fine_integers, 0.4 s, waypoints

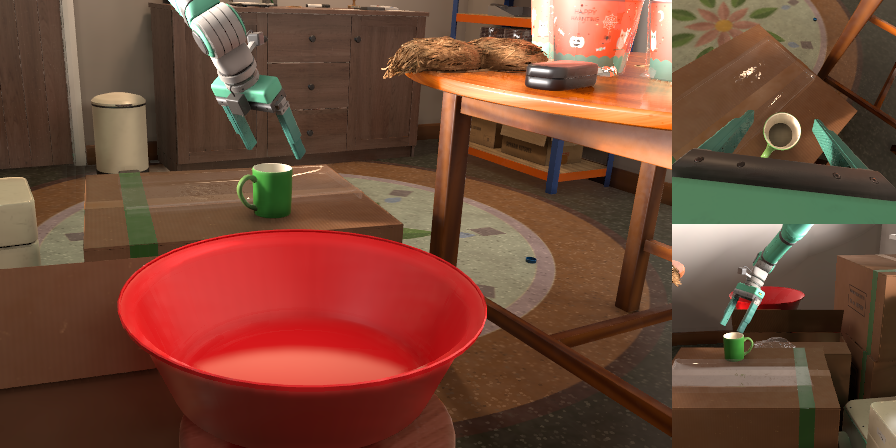R 113 639 588, -29 50 -82, 87 50 0, 110. Camera 1334 117 880, -83 45 -32, 47 88 4
11345,63901,58786,-12966,-22345,-4040,10999

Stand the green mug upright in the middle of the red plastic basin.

11800,63856,58725,-13012,-22312,-4048,12800
